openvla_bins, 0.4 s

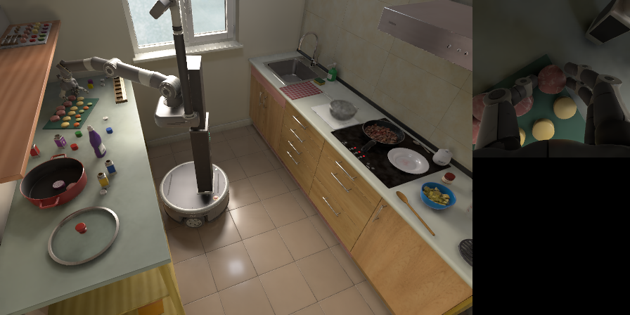R -1253 -459 2071, -31 55 77, 52 -58 62, 51, tips 0 -37 176, 30 32 177, 0 37 178, -30 117 163. Base. Camera 1122, 0 -73 -68

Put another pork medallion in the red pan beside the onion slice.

130 119 115 125 118 125 60 128 129 128 128 128 128 128 127 128 128 120 133 128 128 128
